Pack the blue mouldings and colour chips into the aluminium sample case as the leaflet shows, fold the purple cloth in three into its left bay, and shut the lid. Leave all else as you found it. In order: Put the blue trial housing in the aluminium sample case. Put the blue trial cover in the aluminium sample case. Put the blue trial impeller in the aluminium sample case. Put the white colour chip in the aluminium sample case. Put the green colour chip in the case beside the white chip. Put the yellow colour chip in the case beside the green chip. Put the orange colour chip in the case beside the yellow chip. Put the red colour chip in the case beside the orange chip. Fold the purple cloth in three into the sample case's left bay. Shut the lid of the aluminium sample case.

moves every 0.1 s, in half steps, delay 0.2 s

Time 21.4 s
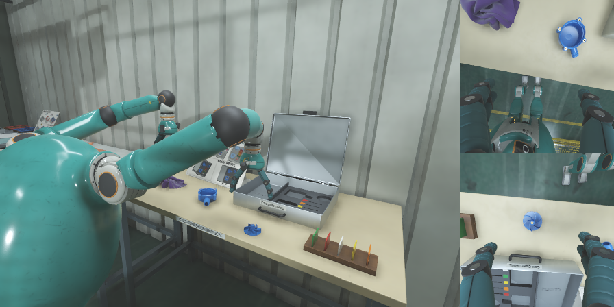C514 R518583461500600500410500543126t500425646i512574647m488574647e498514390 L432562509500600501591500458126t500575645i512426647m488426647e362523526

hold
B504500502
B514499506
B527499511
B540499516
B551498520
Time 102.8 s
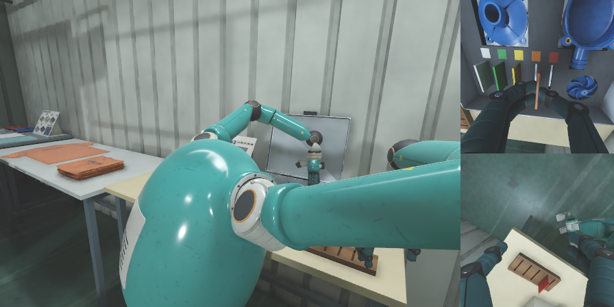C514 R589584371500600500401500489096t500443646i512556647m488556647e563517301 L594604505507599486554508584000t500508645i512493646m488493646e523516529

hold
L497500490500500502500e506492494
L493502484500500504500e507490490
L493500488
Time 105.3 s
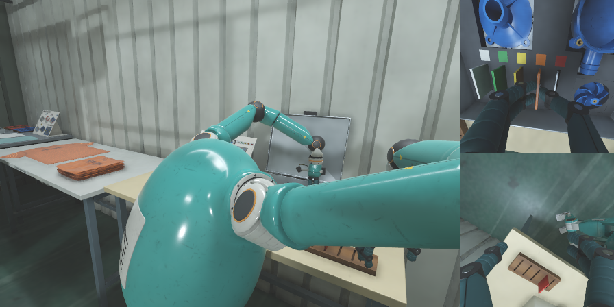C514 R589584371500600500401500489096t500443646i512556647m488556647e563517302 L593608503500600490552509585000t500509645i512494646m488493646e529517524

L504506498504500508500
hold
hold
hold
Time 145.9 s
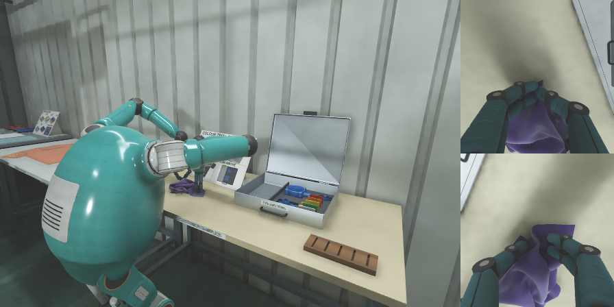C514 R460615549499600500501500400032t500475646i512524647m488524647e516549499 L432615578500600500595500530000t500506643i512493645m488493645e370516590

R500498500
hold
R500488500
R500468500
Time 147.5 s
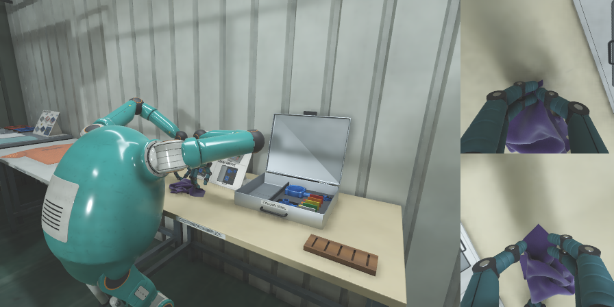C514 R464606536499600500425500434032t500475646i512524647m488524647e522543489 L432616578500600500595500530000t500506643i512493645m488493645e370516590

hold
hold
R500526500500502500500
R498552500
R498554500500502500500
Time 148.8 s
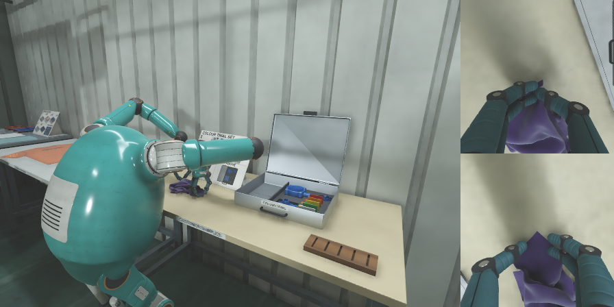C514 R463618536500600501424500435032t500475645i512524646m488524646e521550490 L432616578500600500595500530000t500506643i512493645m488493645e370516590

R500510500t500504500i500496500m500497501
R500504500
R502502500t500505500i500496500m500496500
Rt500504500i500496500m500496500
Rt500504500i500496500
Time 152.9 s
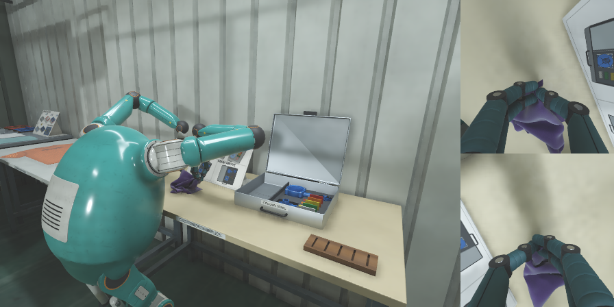C514 R463593537499600506423503436000t500494646i512500645m488507647e521535487 L431596579492599506593505536000t500506643i512493645m488493645e369505584

R496408502508502502500 L494404502509490514500
R496406502508502502500 L496402500509492514500
R496408502506502500500 L496402502507492514500
R494410502506500500500 L494404504507492514500e508464465
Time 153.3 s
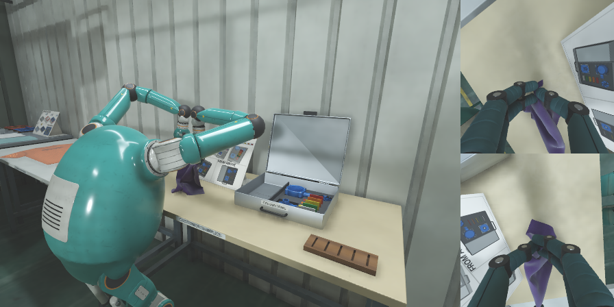C514 R462572537499599512423506437000t500494646i512500645m488507647e520525484 L429574580482598512590511543000t500506643i512493645m488493645e368496578

R490410505508500502500 L488406509509492514500
R486414507508502502500 L481410511509490516500
R479418511508502500500 L471416518509490518500
R471424514508502500500 L461424524509490518500
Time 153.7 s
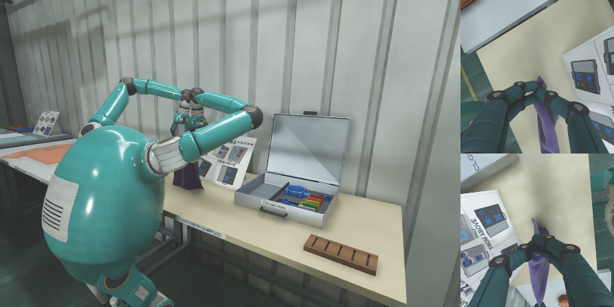C514 R460552538498598517422509438000t500494646i512500645m488507647e517516484 L426553581471594516585518550000t500506643i512493645m488493645e369489571

R465428518510502501500e469458516 L452428531509490518500
R463436518510502501500e467458516 L450436533509490518500e485482485
R477460511 L467462520
R492486504502500500500 L488486507502498504500
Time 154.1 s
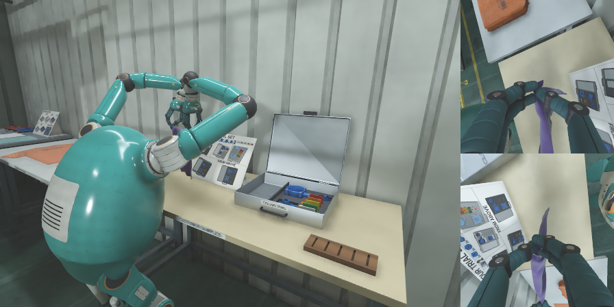C514 R453537542498597524421513440000t500494646i512500645m488507647e510507488 L416537588458589519578525557000t500506643i512493645m488493645e367485568

L500502502
hold
hold
hold
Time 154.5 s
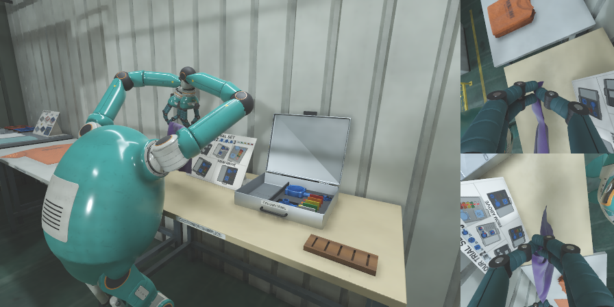C514 R452535542498597525421514440000t500494646i512500645m488507647e509506488 L415535589456588520577526558000t500506643i512493645m488493645e366484568

R498500498
R498500500 L500500500
hold
hold
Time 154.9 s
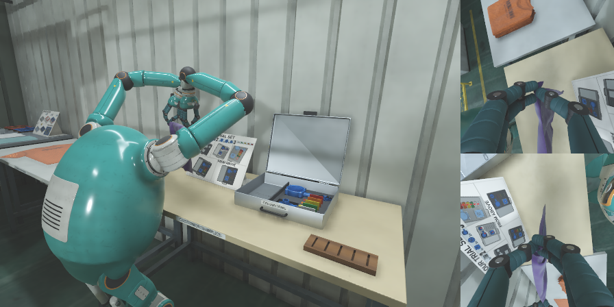C514 R451535542498597525421514440000t500494646i512500645m488507647e509506488 L415535589456588520577525558000t500506643i512493645m488493645e366484567

hold
hold
hold
hold
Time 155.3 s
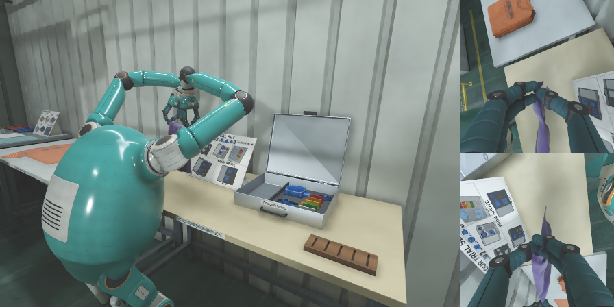C514 R451535542498597525421514440000t500494646i512500645m488507647e509506488 L415535589456588520577525558000t500506643i512493645m488493645e366484567

hold
hold
hold
hold
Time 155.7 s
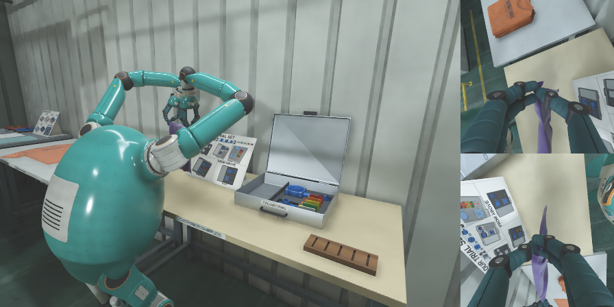C514 R451535542498597525421514440000t500494646i512500645m488507647e509506488 L415535589456588520577525558000t500506643i512493645m488493645e366484567

hold
hold
hold
hold
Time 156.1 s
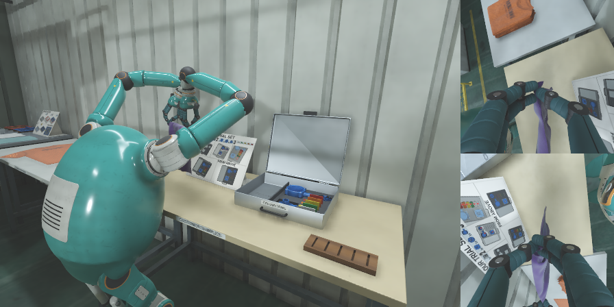C514 R451535542498597525421514440000t500494646i512500645m488507647e509506488 L415535589456588520577525558000t500506643i512493645m488493645e366484567

hold
hold
hold
hold
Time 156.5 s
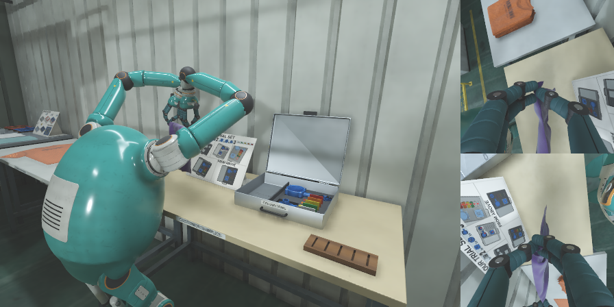C514 R451535542498597525421514440000t500494646i512500645m488507647e509506488 L415535589456588520577525558000t500506643i512493645m488493645e366484567

hold
hold
hold
hold
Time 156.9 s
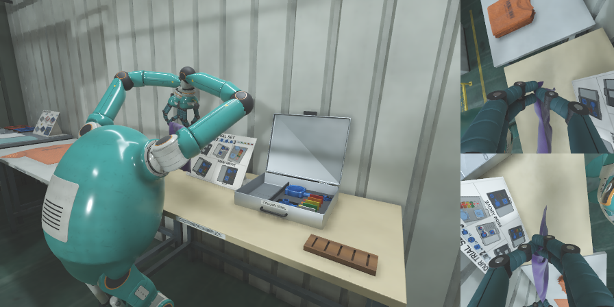C514 R451535542498597525421514440000t500494646i512500645m488507647e509506488 L415535589456588520577525558000t500506643i512493645m488493645e366484567

hold
hold
hold
hold
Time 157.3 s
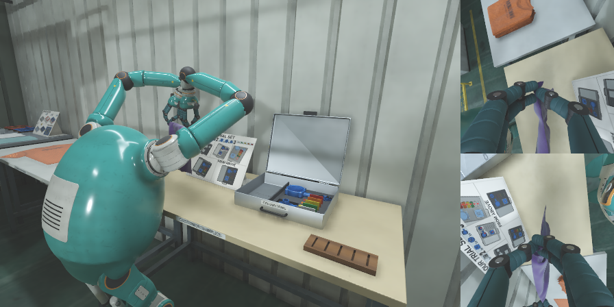C514 R451535542498597525421514440000t500494646i512500645m488507647e509506488 L415535589456588520577525558000t500506643i512493645m488493645e366484567

hold
hold
hold
hold
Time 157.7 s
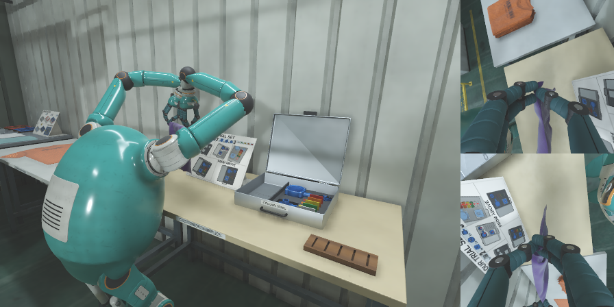C514 R451535542498597525421514440000t500494646i512500645m488507647e509506488 L415535589456588520577525558000t500506643i512493645m488493645e366484567

hold
hold
hold
hold
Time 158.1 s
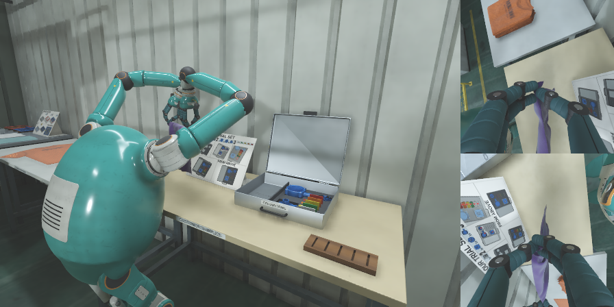C514 R451535542498597525421514440000t500494646i512500645m488507647e509506488 L415535589456588520577525558000t500506643i512493645m488493645e366484567

hold
hold
B500498497
B502494490
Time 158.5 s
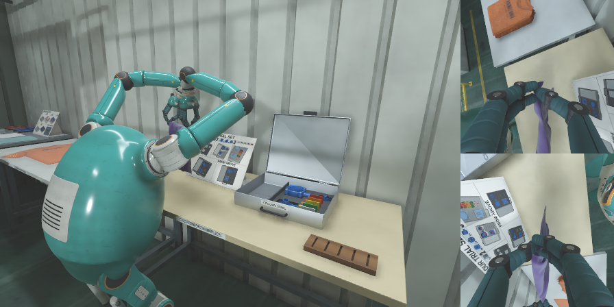C514 R451535542498597525421514440000t500494646i512500645m488507647e509506488 L415535589456588520577525558000t500506643i512493645m488493645e366484567

B503489481
B505483471
B506478462
B507474454
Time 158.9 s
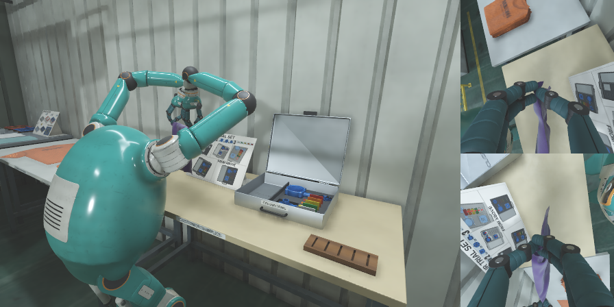C514 R459535538500597525418514444000t500494646i512500645m488507647e514506480 L425535586457588522580525554000t500506643i512493645m488493645e376484567

B508470448
B508467444
B508465440
B509464437
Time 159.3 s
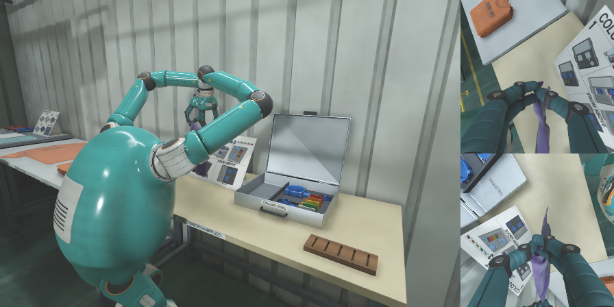C514 R481535522503597525410514458000t500494646i512500645m488507647e527506457 L455535575461588528588525541000t500506643i512493645m488493645e403484564

B509464437
B508465439
B508466442
B508469446
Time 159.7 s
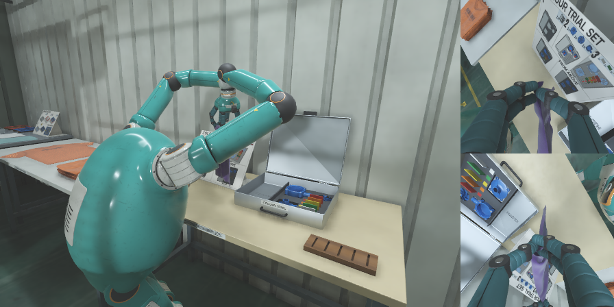C514 R504535497508597524404514476000t500494646i512500645m488507647e536506425 L489535554467588535594526524000t500506643i512493645m488493645e436484554

B507472452
B506476458
B505482467
B504487476
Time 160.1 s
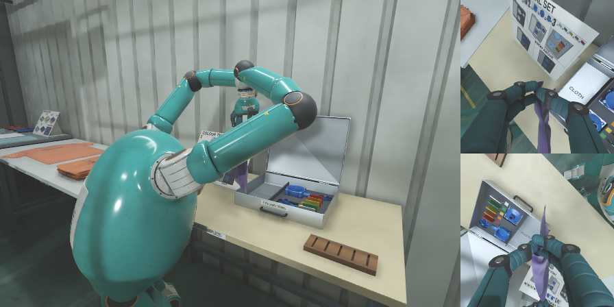C514 R519535475511597522401514490000t500494646i512500645m488507647e540506399 L512535533473587540596526509000t500506643i512493645m488493645e460484541

B503492485
hold
hold
hold
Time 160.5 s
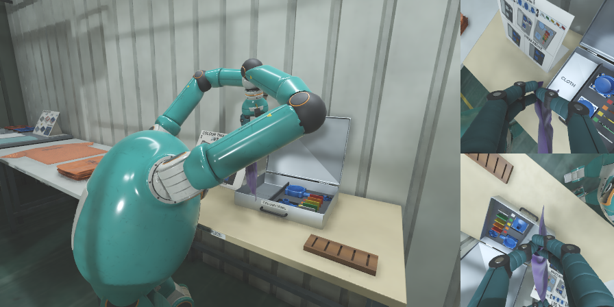C514 R523535467512597522401514496000t500494646i512500645m488507647e540506390 L519535526475587542597526504000t500506643i512493645m488493645e467484536

hold
hold
hold
hold
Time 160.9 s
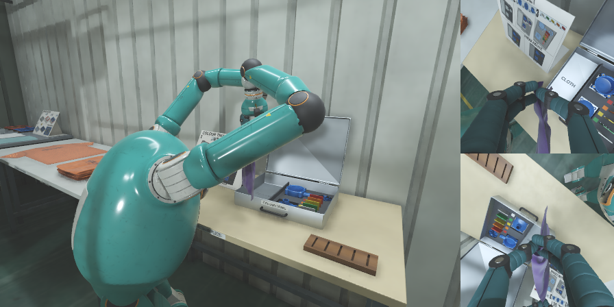C514 R523535468513597522401514495000t500494646i512500645m488507647e540506391 L519535527475588541597525504000t500506643i512493645m488493645e467484537

hold
hold
hold
hold
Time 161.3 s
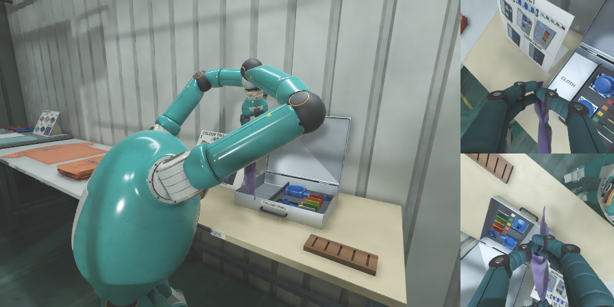C514 R523535468513597522401514495000t500494646i512500645m488507647e540506391 L519535527475588541597525504000t500506643i512493645m488493645e467484537

hold
hold
hold
hold
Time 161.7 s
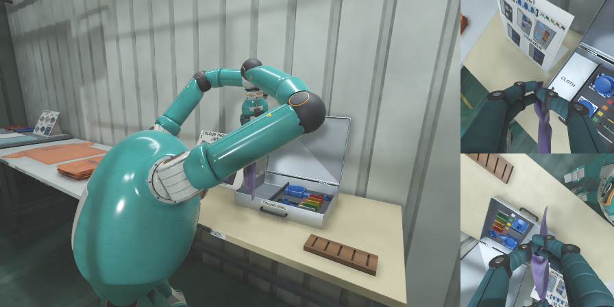C514 R523535468513597522401514495000t500494646i512500645m488507647e540506391 L519535527475588541597525504000t500506643i512493645m488493645e467484537

hold
hold
hold
hold
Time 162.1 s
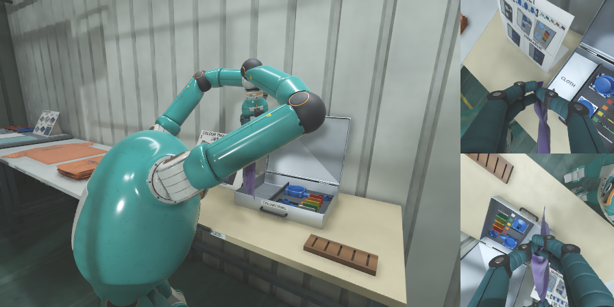C514 R523535468513597522401514495000t500494646i512500645m488507647e540506391 L519535527475588541597525504000t500506643i512493645m488493645e467484537

hold
hold
hold
hold
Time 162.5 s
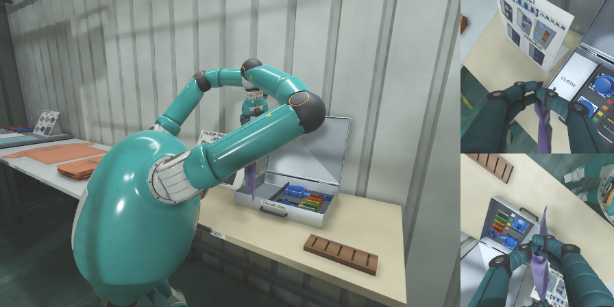C514 R523535468513597522401514495000t500494646i512500645m488507647e540506391 L519535527475588541597525504000t500506643i512493645m488493645e467484537

hold
hold
hold
hold
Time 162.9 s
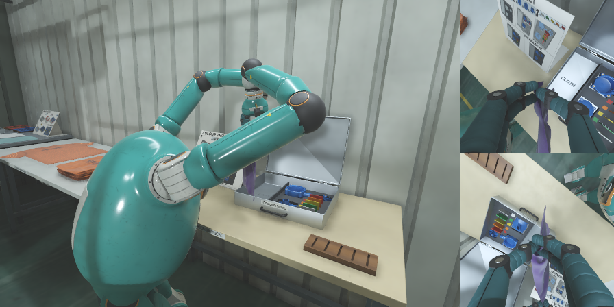C514 R523535468513597522401514495000t500494646i512500645m488507647e540506391 L519535527475588541597525504000t500506643i512493645m488493645e467484537

hold
hold
hold
hold
hold
